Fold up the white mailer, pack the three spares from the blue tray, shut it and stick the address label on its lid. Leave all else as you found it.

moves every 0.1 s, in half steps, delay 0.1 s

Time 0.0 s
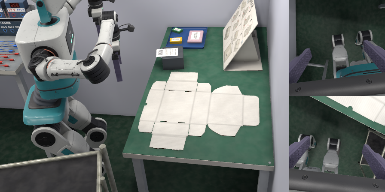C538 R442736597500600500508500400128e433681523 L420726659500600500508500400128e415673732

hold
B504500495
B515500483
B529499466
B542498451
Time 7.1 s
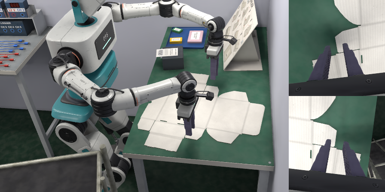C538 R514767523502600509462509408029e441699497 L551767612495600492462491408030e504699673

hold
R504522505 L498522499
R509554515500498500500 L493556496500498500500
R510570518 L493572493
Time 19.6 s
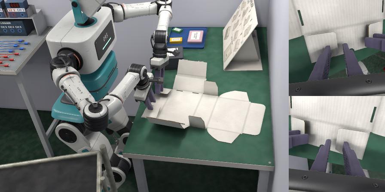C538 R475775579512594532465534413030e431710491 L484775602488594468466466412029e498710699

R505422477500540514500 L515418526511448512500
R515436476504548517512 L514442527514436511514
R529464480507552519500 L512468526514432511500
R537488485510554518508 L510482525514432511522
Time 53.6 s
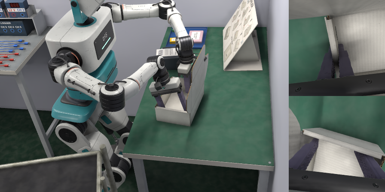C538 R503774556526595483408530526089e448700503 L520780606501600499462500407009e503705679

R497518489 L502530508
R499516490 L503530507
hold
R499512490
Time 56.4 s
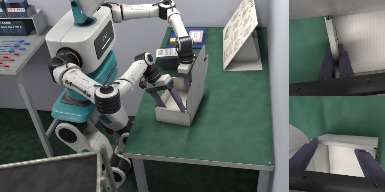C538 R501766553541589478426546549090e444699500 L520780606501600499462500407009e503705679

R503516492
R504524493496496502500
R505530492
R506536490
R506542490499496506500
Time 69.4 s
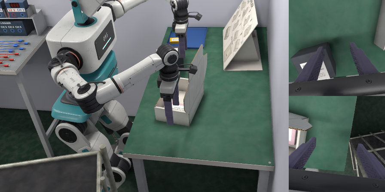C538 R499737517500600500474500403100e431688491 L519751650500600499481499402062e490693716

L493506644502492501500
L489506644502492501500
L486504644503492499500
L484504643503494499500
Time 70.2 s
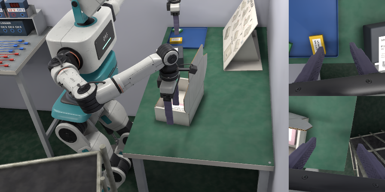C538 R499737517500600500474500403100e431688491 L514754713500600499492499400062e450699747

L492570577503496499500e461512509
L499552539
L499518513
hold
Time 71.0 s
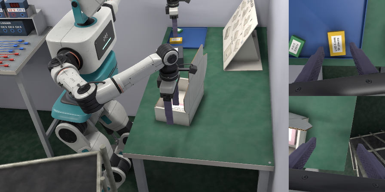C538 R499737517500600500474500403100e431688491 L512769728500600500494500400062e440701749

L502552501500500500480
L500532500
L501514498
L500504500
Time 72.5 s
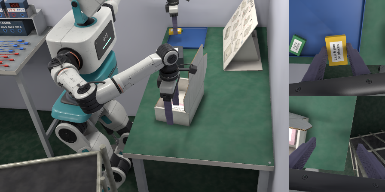C538 R499737517500600500474500403100e431688491 L513761727501600500494500400045e441700749

L503464389501510503500
L504488364502514501500
L506500358500516500500
Re502500501 L504504357497514501500e584486463
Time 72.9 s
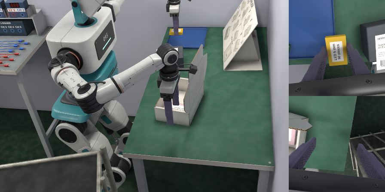C538 R499737517500600500474500403100e431688491 L514754703500600501486501401045e451699746

L504502357497514501500
L504500357498514499500
L502504356497514501500
L501502357497512501500e591484418
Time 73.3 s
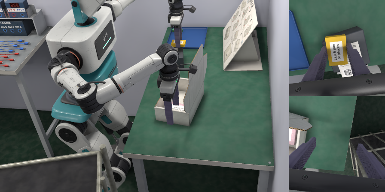C538 R499737517500600500474500403100e431688491 L514754671500600501476501403045e471696736

L499502358498510499500e585484409
L494502358498510499500e578486398
L489502359498510499500
L489502359498508499500
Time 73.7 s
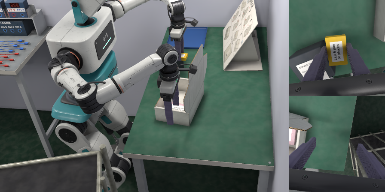C538 R499737517500600500474500403100e431689491 L513755640500600501468501405045e491693715

L489504359498506499500
L487504362498506499500
L484504370498506499500
L482508388e510494400
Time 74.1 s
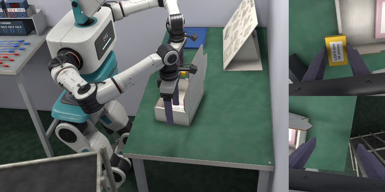C538 R499737517500600500474500403100e431689491 L510756610500600501463501407045e502692687

L481512413
L490508451
L498504485
L502500501497500501500
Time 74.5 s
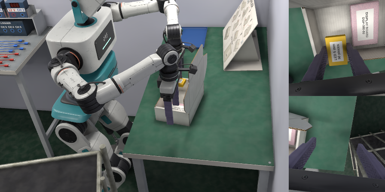C538 R499737517500600500474500403100e431688491 L507757594500600501462501407045e503692669

hold
L500504500
L498534499
L500566500
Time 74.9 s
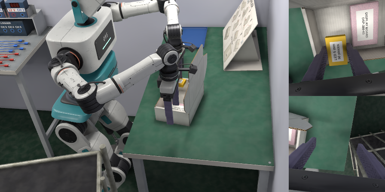C538 R499737517500600500474500403100e431689491 L507758594500600500462500407045e503692670

L500578500500502500500
L500576500
L500562500
L500544500
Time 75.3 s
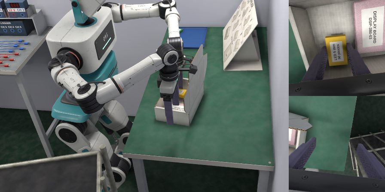C538 R499737517500600500474500403100e431689491 L507773594500600500462500408045e503700669

L500524500
L500512500500500500510
L502504501
hold
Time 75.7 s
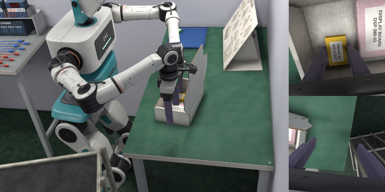C538 R499737517500600500474500403100e431688491 L507780594500600500462500408045e503703669

hold
hold
hold
L500474500
L500446500
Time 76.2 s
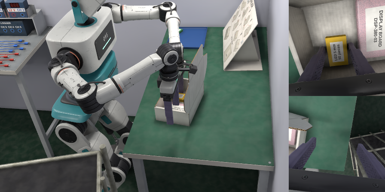C538 R499737517500600500474500403100e431689491 L507780595500600500462500408055e503703669

L500416500
L500398504500496500500
L504396524500482500500
L512412550500466500497
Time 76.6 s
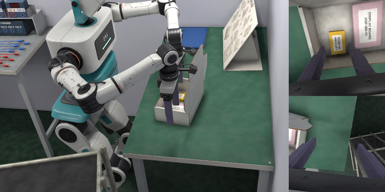C538 R499737517500600500474500403100e431688491 L507763595500600500463500407055e503695670

L523450587500440500500
L532484619502416501500
L534500634501406503500e475496621
L534502634502406501497
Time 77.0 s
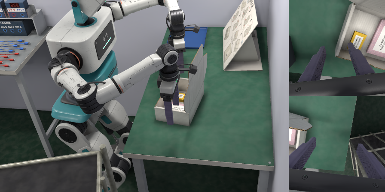C538 R499737517500600500474500403100e431689491 L512751613500600499505499400054e502690687

L533500633502406501500
L533502633502406501500
L532502635503408499500
L527500635503414499500
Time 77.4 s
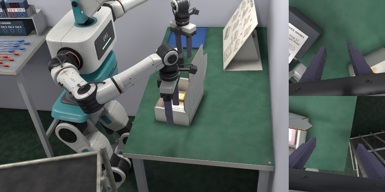C538 R499737517500600500474500403100e431689491 L519751642500600499570500428051e492691712

L520500635504422500500
L512500637507430500500e435502568
L503502636510440499500
L496502636510448499500
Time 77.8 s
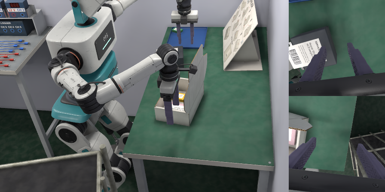C538 R499737517500600500474500403100e431689491 L524751676500600503599501487051e478693730

L495502638510452499500
L495502638512452500500
L493504637512452500500
L493504637512454500500
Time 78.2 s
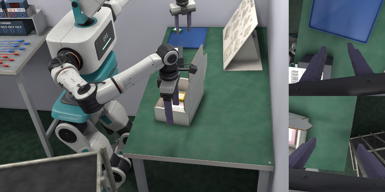C538 R499737517500600500474500403100e431689491 L522752706498600509597500524051e464696740

L493502637512454500500
L493502637512454500500
L493502637512452500500
L494510631512454500500
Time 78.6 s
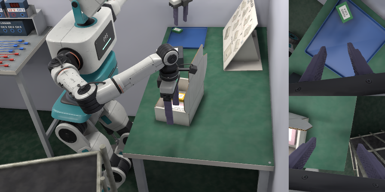C538 R499737517500600500474500403100e431689491 L520753736493599515582497557051e454699745

L497542604510464499500
L498568572507476500500
L500550538
L503518511503498499500
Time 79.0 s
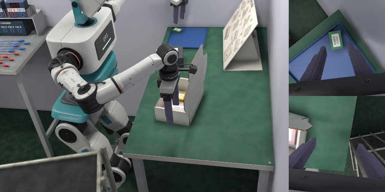C538 R499737517500600500474500403100e431689491 L519762756488598518566494575051e452700746

hold
hold
hold
hold
L497536498
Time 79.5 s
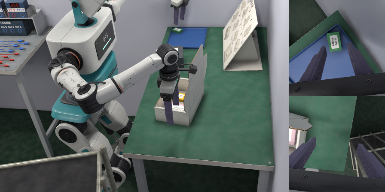C538 R499737517500600500474500403100e431689491 L519763757489598519566493575051e452700746

L495568497500502500500
L497570498
L498554499500502500483
L500532500
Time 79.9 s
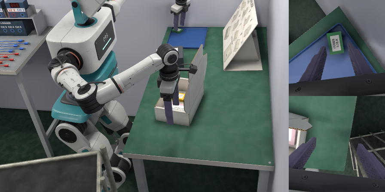C538 R499737517500600500474500403100e431689491 L519774756488598519566494575051e452701746

L500516500
hold
L501502498
hold
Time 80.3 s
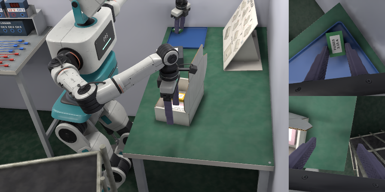C538 R499737517500600500474500403100e431689491 L519779756489598519567493574038e452701746

hold
L500500500500500500496
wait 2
L500452500
L500404500
L499386494500502500500
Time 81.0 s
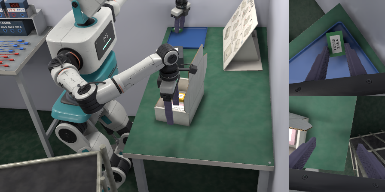C538 R499737517500600500474500403100e431689491 L519775756489598519567493574037e452701746

L502396482499512502500
L507430436495542504500
L510468386494572506500
L512492359491588506500
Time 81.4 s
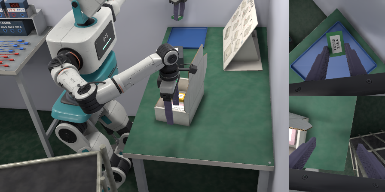C538 R499737517500600500474500403100e431689491 L519754750491598518577495564037e452699746

L514502356489592507500e531490488
Re497496501 L515504354488594509500e541484483
L513506353488594509500
L515502354487592506500
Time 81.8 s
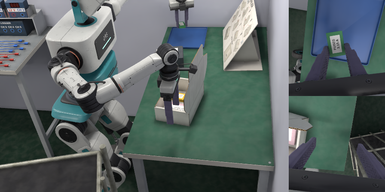C538 R499737517500600500474500403100e431688491 L522753719498599516600502501037e458697743

L513504353487592506500
L513504353489592507500e569484453
L512504355490592505500e573482444
L511502356489586503500e567484441
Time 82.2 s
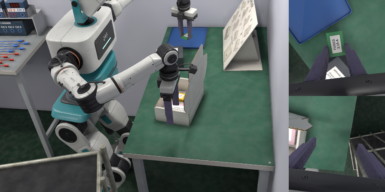C538 R499737517500600500474500403100e431688491 L525754687501600508577504436037e472695735

L509504357490580501500
L502504356493570496500
L498502355495560492500
L492502357496552488500
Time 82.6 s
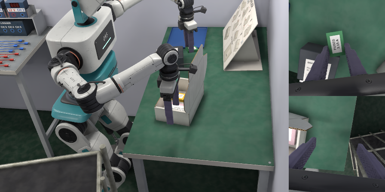C538 R499737517500600500474500403100e431688491 L527755655503600500526500403037e487692720

L491502355495548485500e547490414
L491502355495546485500e541488408
L490500357495546485500
L490502360496542488500
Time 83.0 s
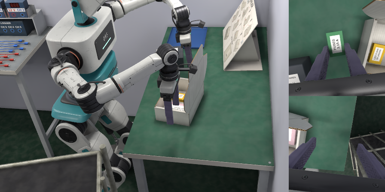C538 R499737517500600500474500403100e431688491 L525755628511599496492497400037e498690700

L488504368496536488500
L483508386495522492500
L482512411498508496500
L488508450
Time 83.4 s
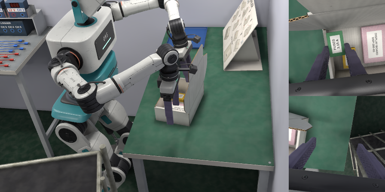C538 R499737517500600500474500403100e431688491 L522756595517598490462497408037e503691677

hold
L502500501
hold
L502504501500500500500
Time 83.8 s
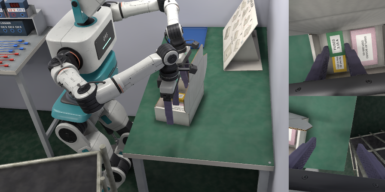C538 R499737517500600500474500403100e431688491 L520757589518598489461497408037e503691671

L502532501
L502562501
L500576500
L500572500
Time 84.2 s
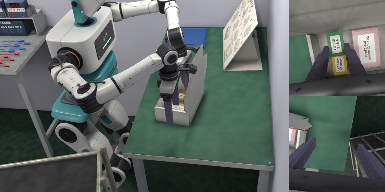C538 R499737517500600500474500403100e431688491 L520764589518598489461497408037e503695671

L500558500
L500542500
L499524502
L500512500500502500510
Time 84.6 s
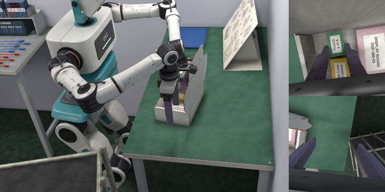C538 R499737517500600500474500403100e431688491 L520777589518598489461497408037e503701671

hold
L500502500500500500500
hold
hold
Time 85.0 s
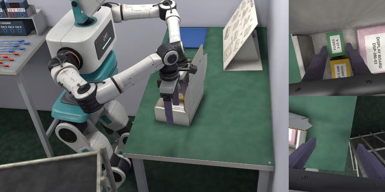C538 R499737517500600500474500403100e431688491 L520779589518598489461497408047e503702671

hold
L500476500
L500450500
L500422500
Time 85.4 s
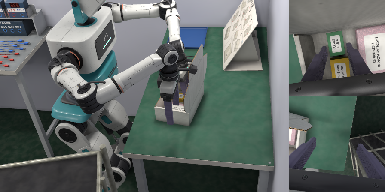C538 R499737517500600500474500403100e431688491 L520777589518598489461497408047e503701671

L501404503500500500506
L506398513503502502500
L513406529506504506528
L526430556509508512500
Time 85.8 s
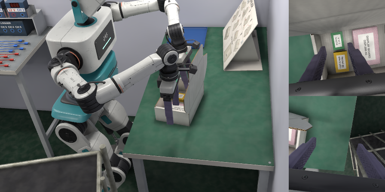C538 R499737517500600500474500403100e431688491 L521755591517598490460497408062e503692672

L537458581511512516520
L545470594511514516500
L548472593511512516506
L553470589510508511500e494484529
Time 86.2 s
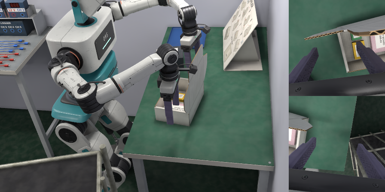C538 R499737517500600500474500403100e431688491 L530745609505600496452499412099e502687681

L561468585507506507500e492484528
L565466581e495484520
L564468571
L539480543
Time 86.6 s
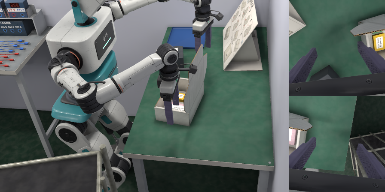C538 R499737517500600500474500403100e431688491 L543738627499600500449499414099e501684687

L513494513
L502500501
hold
R506500506500496500497 L498500492501502498500
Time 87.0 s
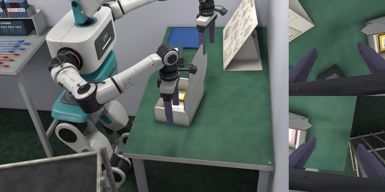C538 R499737517500600500474500403100e431688491 L546737630500600500449500414099e500684688

R529500537500482500500 L493500454500518496500
R553500570500468500500 L488500413500534493497
R562502586498462499500 L485502394498540492500
R561500587498462499497 L483502395497538493500
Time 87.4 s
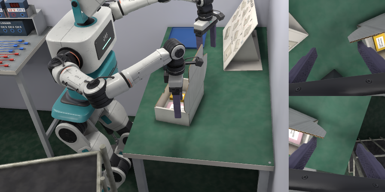C538 R506737527499600500491500400097e438688496 L544737618504600500435502424098e501683682

R552498584501468498500 L476500405497530493500
R540500576501476498460 L475500419498522496460
R521500546501488498460 L485500453498512499460
R508500514501496498477 L493500484500504500478
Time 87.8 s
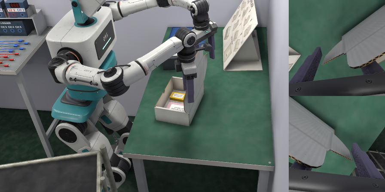C538 R516737544500600500513500401062e451687509 L539737599507600498421504439065e501683667

hold
R498500499500504500492 L501500503499498502490
R490500494500516500500 L497500512500486504500
R481500488501528498492 L495500523500472507490
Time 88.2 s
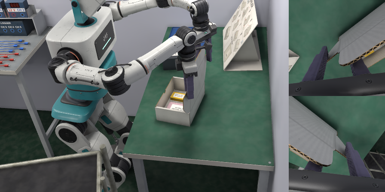C538 R516737545500600501511501401043e452687510 L539737598505600497421503438044e501683666

R479500485501534498500 L496500528501466510500
R478500486502538501494 L495500527501464510494
R480500497503540502500 L488500519499460506500
R482500503504542500490 L485500512498456503491
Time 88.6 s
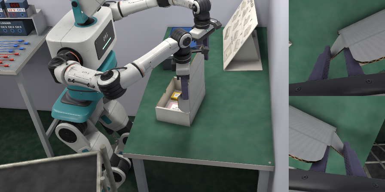C538 R513737543501600502490502401031e449687506 L538737602500600498436498423031e502683668

R483500508504544500500 L482500506498456503500
R486500508504544500500 L485500505498456503495
R491500511506546501500 L486500500497454505500
R496500514509548501492 L487500494496452507493
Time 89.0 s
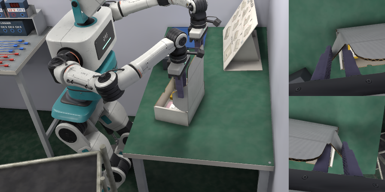C538 R510737546503600504457505410024e447687504 L533737603498600495466495406024e502683672

R497500517511550502500 L487500490493450507500
R498500515511550502500 L489500491493450507500e500496512
R502500513508546503500 L494500491496454507500
R505502510507544504497 L497500489497456508495
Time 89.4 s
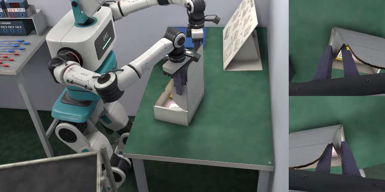C538 R509736550504599509429509430019e446688503 L530737600496600491500491400020e502683673

R506502509507542504500 L498500487499456506500
R506502509507542504496 L497502489497458505500
R507502511507544504500 L497502489497458505500
R507500511508538503513 L496500491497464505512
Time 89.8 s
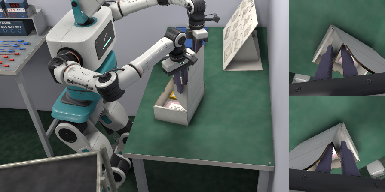C538 R511736552505599510412509454017e447688504 L530736597495599489530491405018e502683672

R499484506506502499500e495490497 L494486501497500501500
R489466498502468497523 L491466511497536498522
R485444493502462497500 L493446515496540495500
R487432494500470496511 L502436520495530497521
